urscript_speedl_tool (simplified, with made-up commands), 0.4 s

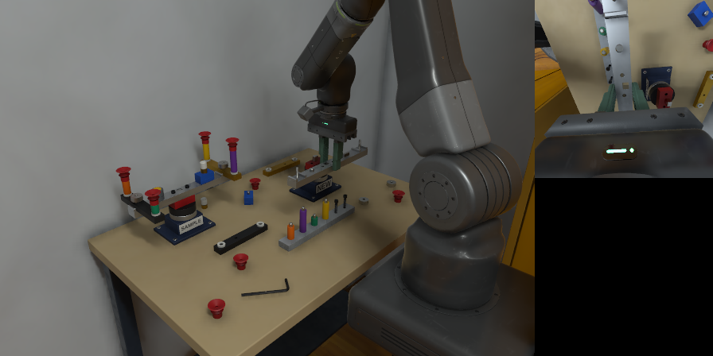R 143 447 985, 0 100 -1, -69 0 72, 28. Base. Camera 1380, -1 44 90, 100 2 0

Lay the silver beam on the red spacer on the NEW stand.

speedl(in_tool([-0.127, 0.169, -0.049, 0.00, 0.00, 0.00]), a=5)
rq_move(214)
set_base([0.000, 0.000, 0.000])
